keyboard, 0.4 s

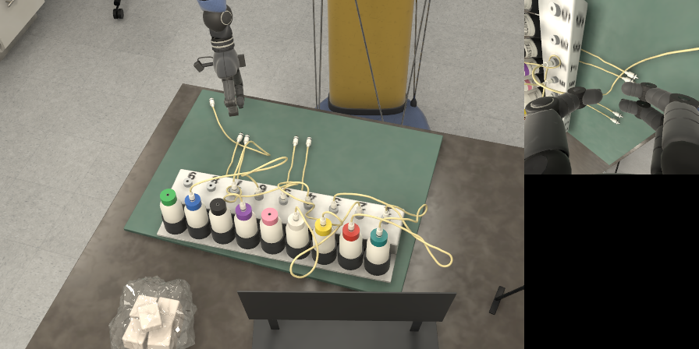R -189 1405 1407, 8 92 -39, -3 39 92, 26, tips 0 -25 159, 15 24 160, -15 23 160. Base. Camera 1548, -6 77 64, 100 8 0

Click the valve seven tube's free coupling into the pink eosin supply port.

> a3 f12 w11 i6 q35 j9 x1
